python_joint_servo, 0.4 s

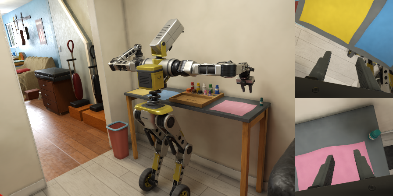R joints 55 92 -62 103 84 -59 14, 434 -484 114, 42 0 -91, -1 -100 0, 39. L joints 99 102 -71 116 -79 115 -150, 259 466 252, 0 0 -100, 25 -97 0, 50. Torso joints 381. Base. Camera -1152 -1114 598, 65 70 -29, 71 -70 -9
right.servo_j([0.966, 1.602, -1.085, 1.796, 1.460, -1.027, 0.240])
right.gripper.move(0.039)
left.servo_j([1.728, 1.786, -1.247, 2.025, -1.384, 2.012, -2.613])
left.gripper.move(0.050)
torso.move(0.381)
base.move(0.000, 0.000, 0.000)

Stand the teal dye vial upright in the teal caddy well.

right.servo_j([0.939, 1.511, -1.081, 1.445, 1.582, -0.992, -0.072])
